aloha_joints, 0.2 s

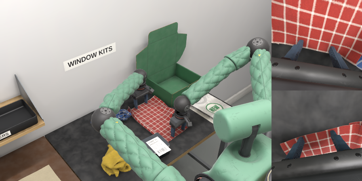R joints -55 135 50 137 93 -63 82, 542 -172 18, 6 0 -100, -1 100 0, 72. L joints 97 5 -103 70 103 -82 63, 867 -170 17, -5 -1 -100, -1 100 0, 72. Torso joints 490. Base. Camera -289 776 1223, 63 -50 -59, -62 -78 -2
[1.698, 0.095, -1.789, 1.220, 1.801, -1.433, 1.106, 0.65, -0.965, 2.350, 0.868, 2.383, 1.625, -1.107, 1.433, 0.66, 0.490, 0.000, 0.000, 0.000]

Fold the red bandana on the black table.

[1.693, 0.093, -1.790, 1.218, 1.798, -1.431, 1.106, 0.60, -0.965, 2.351, 0.868, 2.382, 1.625, -1.106, 1.433, 0.60, 0.490, 0.000, 0.000, 0.000]
